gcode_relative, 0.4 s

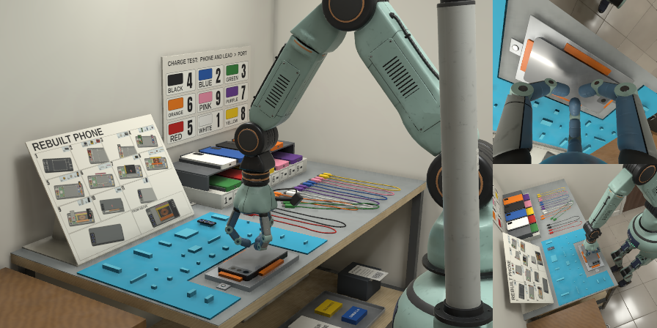R 414 25 48, 0 0 -100, 0 100 0, 16, tips 0 -17 132, 13 7 131, -13 8 131. Base. Camera -320 1192 614, 53 -81 -26, -84 -55 1

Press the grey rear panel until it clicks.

G91 G1 X0.1 Y0.8 Z-5.8 A0.0 B0.0 C0.0 S19.1
M100 (thumb) 0.0 -0.1 0.9
M100 (index) 2.3 1.0 1.2
M100 (middle) -2.3 0.9 1.2
